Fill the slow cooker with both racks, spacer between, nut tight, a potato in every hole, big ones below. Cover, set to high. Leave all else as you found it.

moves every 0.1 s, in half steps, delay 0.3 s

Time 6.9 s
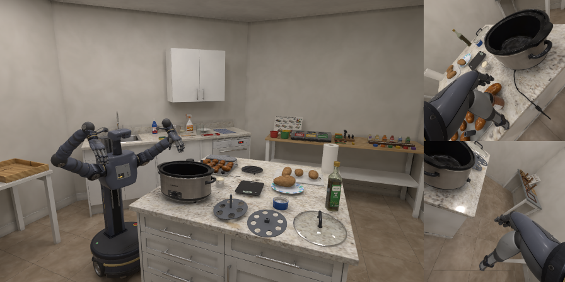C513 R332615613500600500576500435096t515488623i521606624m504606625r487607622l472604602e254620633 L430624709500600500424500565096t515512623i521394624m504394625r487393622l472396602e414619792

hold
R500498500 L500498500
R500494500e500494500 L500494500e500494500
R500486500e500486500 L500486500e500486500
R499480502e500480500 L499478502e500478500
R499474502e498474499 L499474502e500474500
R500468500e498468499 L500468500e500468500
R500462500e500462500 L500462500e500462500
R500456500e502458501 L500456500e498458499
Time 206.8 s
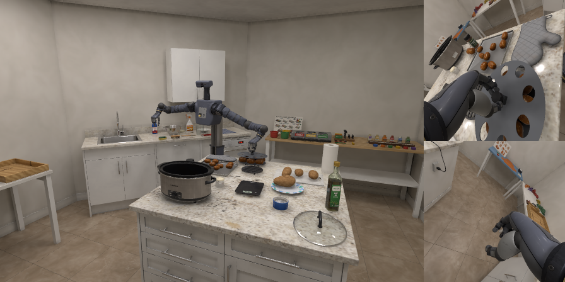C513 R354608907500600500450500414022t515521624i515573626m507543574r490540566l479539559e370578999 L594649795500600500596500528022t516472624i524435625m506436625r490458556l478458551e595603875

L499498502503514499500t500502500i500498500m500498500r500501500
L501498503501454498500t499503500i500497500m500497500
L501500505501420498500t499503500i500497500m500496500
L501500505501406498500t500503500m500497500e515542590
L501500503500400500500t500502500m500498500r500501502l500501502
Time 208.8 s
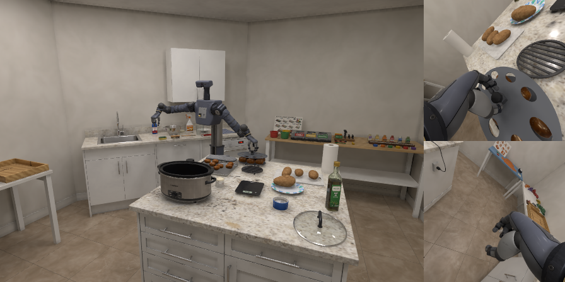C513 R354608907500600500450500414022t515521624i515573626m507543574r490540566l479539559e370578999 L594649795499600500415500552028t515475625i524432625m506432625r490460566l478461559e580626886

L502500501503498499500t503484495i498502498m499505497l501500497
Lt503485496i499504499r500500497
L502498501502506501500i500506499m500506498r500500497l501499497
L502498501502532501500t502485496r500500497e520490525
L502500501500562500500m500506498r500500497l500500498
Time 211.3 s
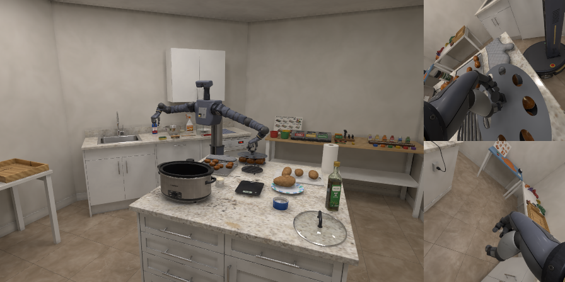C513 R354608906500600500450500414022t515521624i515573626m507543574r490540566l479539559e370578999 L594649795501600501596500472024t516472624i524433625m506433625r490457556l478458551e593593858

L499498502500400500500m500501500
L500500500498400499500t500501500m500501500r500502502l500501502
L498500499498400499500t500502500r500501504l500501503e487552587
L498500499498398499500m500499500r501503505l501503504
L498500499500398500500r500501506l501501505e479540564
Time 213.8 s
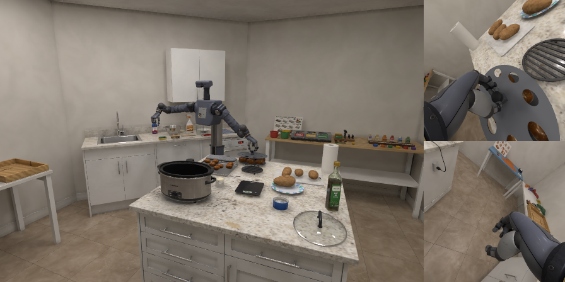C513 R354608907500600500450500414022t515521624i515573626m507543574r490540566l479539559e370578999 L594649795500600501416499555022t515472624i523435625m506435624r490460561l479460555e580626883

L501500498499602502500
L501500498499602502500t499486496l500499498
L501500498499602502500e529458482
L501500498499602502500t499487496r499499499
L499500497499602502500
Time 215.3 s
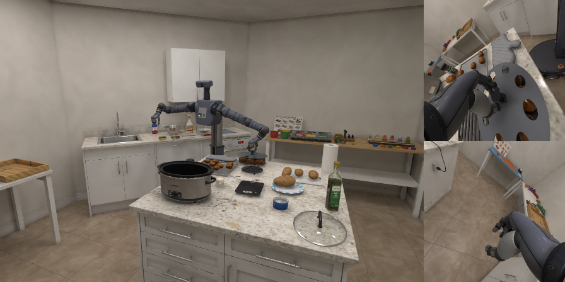C513 R354608907500600500450500414022t515521624i515573626m507543574r490540566l479539559e370578999 L594649795500600500598500479023t514472624i524434625m506435624r490457556l478458551e594595860

L501498505501404498500i500499500m500499500
L500498504500400500500
L500500500500398500500
L500500500500398500500t500501500m500499500r500500503l501502502e487552587
L500500500498400499500m500499501l501503503
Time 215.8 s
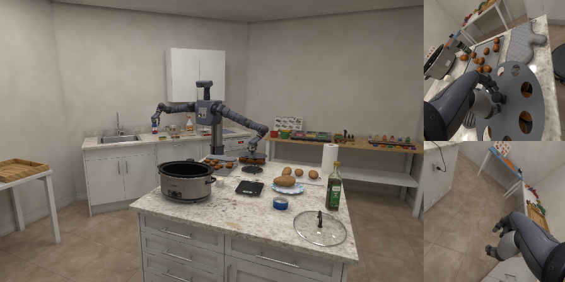C513 R354608907500600500450500414022t515521624i515573626m507543574r490540566l479539559e370578999 L594649795501600501595499532029t514475624i524430625m506431624r490458556l478458551e596599871

L500500500498400499500t501501500r500501503l500501505e478540566
L499500502500400500500t501501500i500499500r500503504l500501504
L497500501500400500500m500499500r500502504e473538531
L498500499500400500500l500500502
L499500497500398500500r500500502l500500502
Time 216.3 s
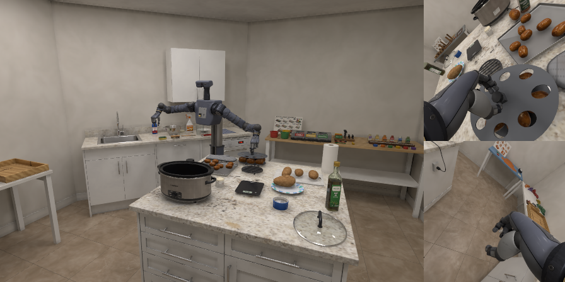C513 R354608907500600500450500414022t515521624i515573626m507543574r490540566l479539559e370578999 L594649795500600501529499596030t514476624i524430625m506430625r490458560l479461555e593611893

L499502497501398498500r500500502
L498502499501400498500r500500502l500500502
L500500500501402498500t500497500i500504500m500504500r500500502e471524435
L500500500503410499500t500489500i500511500m500512500
L500502500503424499500i500511500l501500501
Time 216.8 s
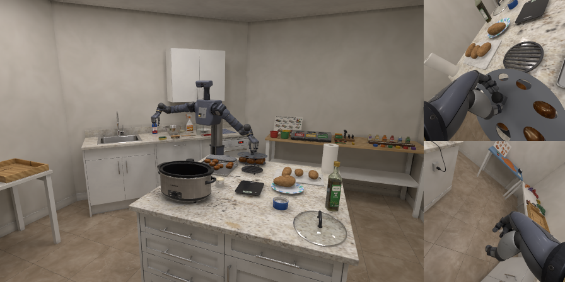C513 R354608907500600500450500414022t515521624i515573626m507543574r490540566l479539559e370578999 L594649795499600500439499579032t515476624i524429625m506429625r490460564l478461558e584623893

L500502500503454499500t501499500i500499500m500499500l501500500
Lt503493497i499499498m500499497r500499498l501500499
L500502500504498500500t504487495i498501498m500502496r500500497l500500497
Lt503486495i499504498m500504497l501500497
L501498498500506500500t503484495i499506498m500506498r500500497
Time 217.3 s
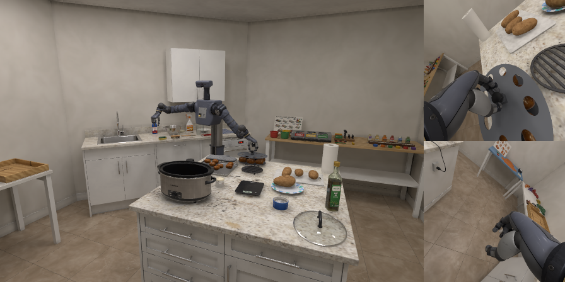C513 R354608906500600500450500414022t515521624i515573626m507543574r490540566l479539559e370578999 L594649795500600499404500527024t513474625i524435626m506435626r490460566l479461559e576628879

L501498498500536500500t504475491i499512496m500510496r500500497l501499498e521488531
L503498499502570501500t504472489i498513496m500512495l500500498
L502498501500586500500t504470489i498515496m500513495r500500497l500500498
L502496501500584500500t503470488l500500498
L500496500500564500500r500499497l500499498e529472542
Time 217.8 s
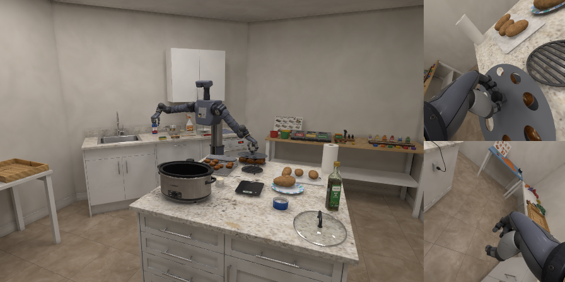C513 R354608906500600500450500414022t515521624i515573626m507543574r490540566l479539559e370578999 L594649795500600501410499544021t515471623i523435624m506435624r491460561l479460555e578627881

L501496498499542502500m499513495l500499498
L501496498499532502500
L500496500500530500500r499499499l500499499
L500496500500530500500
L500496500500528500500
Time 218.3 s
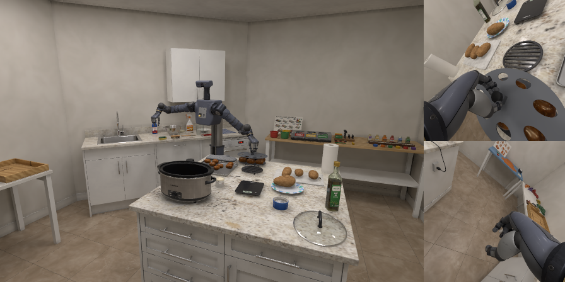C513 R354608907500600500450500414022t515521624i515573626m507543574r490540566l479539559e370578999 L594649795500600501450499587021t515471624i523435625m506436624r491459558l479460552e586621894

L500496500499528502500m500512495r500499499l500499499
L500496500499530502500
L500496500500530500500
L498496499500528500500
L498496499500528500500
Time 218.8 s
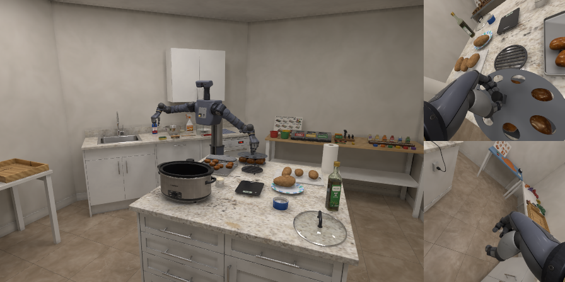C513 R354608907500600500450500414022t515521624i515573626m507543574r490540566l479539559e370578999 L594649795500600501476499597020t515471624i523435625m506436624r490458557l478458551e589617897

L500496500500534500500
L500498500500554500500e514482487
L500498500502574501500e506492469
L500498500502586501500t501470488r500499500
L498498499500588500500
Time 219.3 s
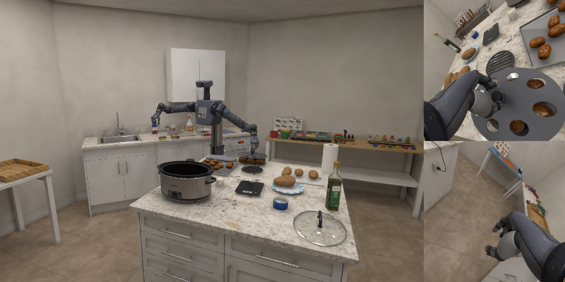C513 R354608907500600500450500414022t515521624i515573626m507543574r490540566l479539559e370578999 L594649795500600501507499600020t515471624i523435625m506436624r490458556l478458551e592613897

L497496501500588500500
L497496501500588500500
L498498499500588500500
L497498501500588500500
L497496501500590500500
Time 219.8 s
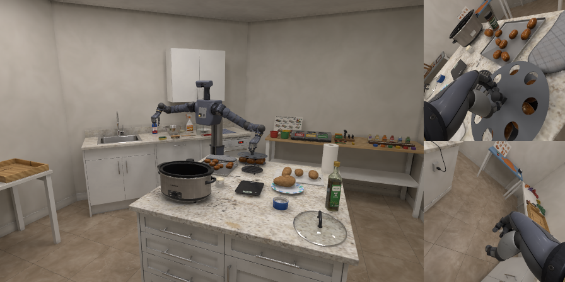C513 R354608907500600500450500414022t515521624i515573626m507543574r490540566l479539559e370578999 L594649795500600501576499564020t514470624i523435625m506436625r490457556l478458551e595608885

L497496501502588501500e492446414
L497496501501578498500
L499496502501564498500
L499496502501538498500
L499496502501514498500
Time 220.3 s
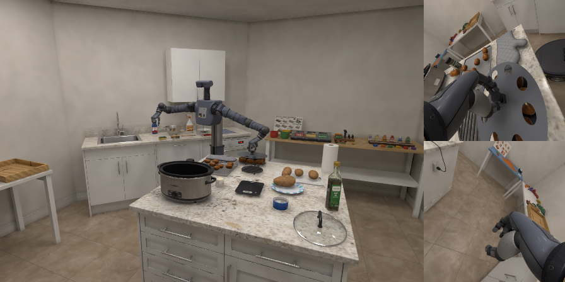C513 R354608906500600501450500414022t515521624i515573626m507543574r490540566l479539559e370578999 L594649795499600501599501488020t513471624i523435625m506436625r490457556l478458551e594596863

hold
hold
Lt504471488
hold
L500494504
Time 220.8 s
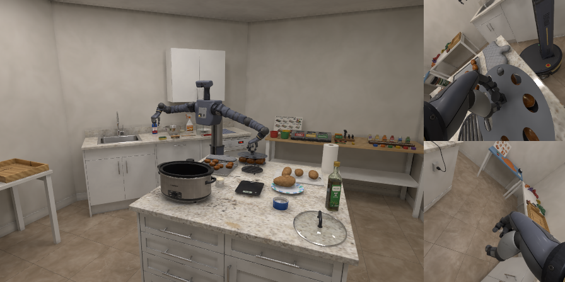C513 R354608906500600500450500414022t515521624i515573626m507543574r490540566l479539559e370578999 L594649795500600501594501465020t513471624i523435625m506436625r490457556l478458551e592592855

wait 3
L498494503498500499500t502484496i499507498m500507498
L498494503497496501500t501500500i500500501m500501500
L500494504497470501500t500501500i500498500m500499500
L501496503498438499500t500502500i500497500m500497500
L501498503500416500500t500502499i500496499m500496499e519536578
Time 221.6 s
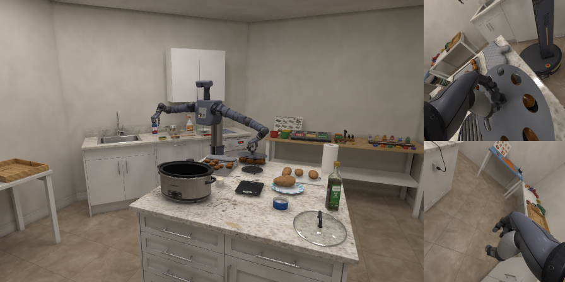C513 R354608906500600501450500414022t515521624i515573626m507543574r490540566l479539559e370578999 L594649795500600501594500465021t513471624i523435625m506435625r490457556l478458551e592592855

L501498503500404500500t501502500
L501500503500400500500i500499500
L500500500500400500500t501502500r500500501l500500501
L500500500498400499500r500501502l501502502
L500500500497400501500e477552577
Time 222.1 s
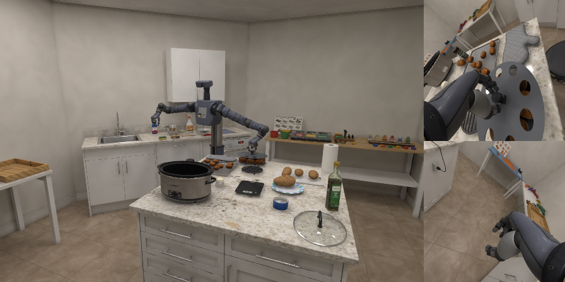C513 R354608907500600500450500414022t515521624i515573626m507543574r490540566l479539559e370578999 L594649795500600500597500523029t513475624i523431625m506431625r490457556l478458551e596600871

L499500502497400501500r500501502l500501502
L498500499500398500500r500500502l500501502e472542548
L498502499500400500500r500500502
L498502499499400502500r500500502l500500502
L498502499500400500500r500500502l500500502
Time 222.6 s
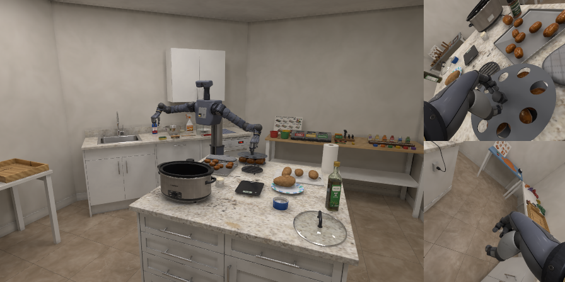C513 R354608907500600500450500414022t515521624i515573626m507543574r490540566l479539559e370578999 L594648795500600500538500593031t514477624i524430625m506430625r490458558l479460553e593612893

L501500498500398500500t501500501i500499500m500500501
L500500500500398500500r500500502l500500502
L500502500502400501500t501498501i500503501m500503501r500501505l501501504e467526433
L501502498503410499500t501489500i500511500m500511500
L501500498503424499500t500488500i500512500m500511500
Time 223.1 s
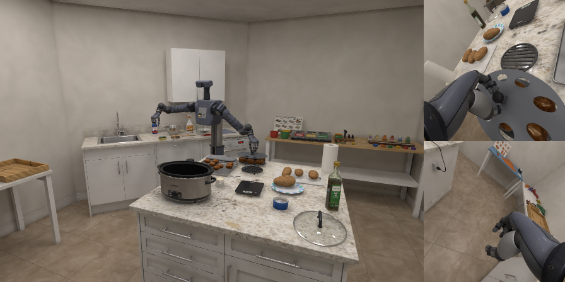C513 R354608907500600500450500414022t515521624i515573626m507543574r490540566l479539559e370578999 L594648795500600499447501585031t514477624i523431625m506430625r490458561l478460556e583623894

L500500500503456499500t501495499i500501499m500502499r499500500l500499500
L499502502503484499500t503489496i499501498m500501497r500500497l500500498
Lt505483494i498504497m500505496
L500500500r500500497l501500497
L501498498502508501500t504481494i499510497m499509497r500500497
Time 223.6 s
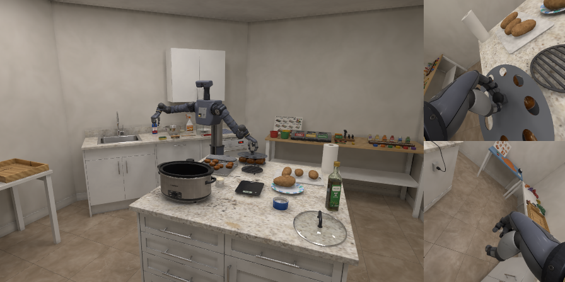C513 R354608906500600500450500414022t515521624i515573626m507543574r490540566l479539559e370578999 L594648795500600498404501528023t513474626i524436626m506436627r490459566l479461560e575629879

L503500499502538501500t504471489i498515495m499513494l501499497e522488529
L503500499502570501500t505468488i498517495m499515494r500500497
L501498498502586501500t505467487r500500497l500500498
L501498498500588500500t504470489i498515496m500511496l500500498
L501498498499588502500t504469487i497516494m500511495r500499497l500500498
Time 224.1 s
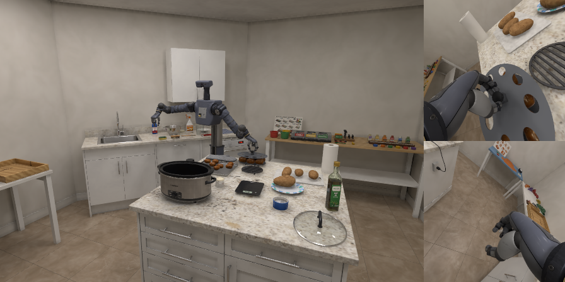C513 R354608907500600500450500414022t515521624i515573626m507543574r490540566l479539559e370578999 L594649795500600500407500538021t515472624i524435625m506436624r490459562l479461556e577628881

L498498499499588502500t504468487i497517494m500512495l500499498
L498498499497588501500
L498498499497586501500
L497498501499574502500i498518494r499499499l500499499
L497498501499562502500
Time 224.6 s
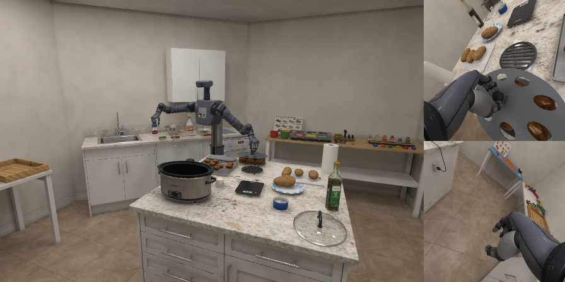C513 R354608907500600500450500414022t515521624i515573626m507543574r490540566l479539559e370578999 L595649795500600502464498593020t515471624i523434625m505437624r490459558l479460553e587620895

L497498501499556502500t503472489i498517494m500511495
L496496502499556502500t502478493i498513496m501508497r500499499l500499499
L496498502499556502500t502476491i498514495m501509496
L496498502500556500500t502473490i497516495m500511496
L496498502500556500500t501476491i498514495m500509496
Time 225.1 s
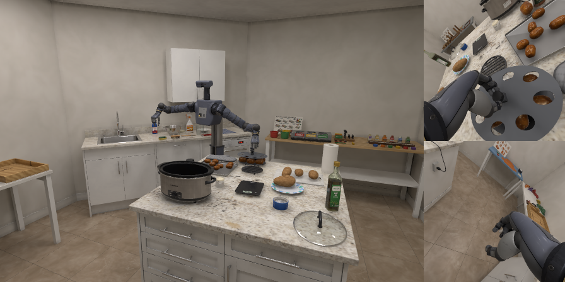C513 R354608906500600500450500414022t515521624i515573626m507543574r490540566l479539559e370578999 L595649795500600501530499595020t515471624i524434625m505437625r490458556l478459551e594611894

L496498502500556500500t501473490i497516495m500511495
L498496503500556500500t502470488i498518494m500512495
L499498502500554500500t502469487i497519493m500513494
L499498502500554500500
L501498503502550501500t500469487
